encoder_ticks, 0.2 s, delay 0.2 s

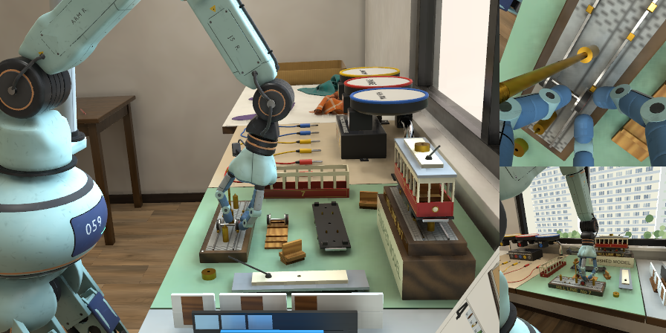R joints -1 37 106 -3 48 -5, 392 -4 50, -32 -4 -95, 94 13 -32, 22, tips 0 -20 147, 16 10 146, -15 10 146. Torso joints 282. Base. Camera 654 -997 478, -22 93 -30, 98 21 -6
2039,2469,3249,2013,2599,1994,22,0,-20,147,16,10,146,-15,10,146,282,0,0,2048

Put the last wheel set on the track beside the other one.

2038,2458,3251,2013,2609,1993,30,0,-23,146,20,11,146,-20,12,146,282,0,0,2048
